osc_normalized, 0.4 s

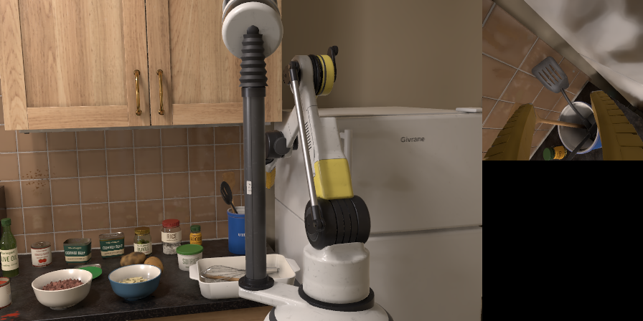R 544 533 290, 58 53 -62, 19 -83 -53, 82. Camera -989 -427 625, 82 55 -15, 56 -83 -2

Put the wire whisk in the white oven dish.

[-0.138, -0.045, 0.033, 0.184, 0.225, -0.179, -0.47]
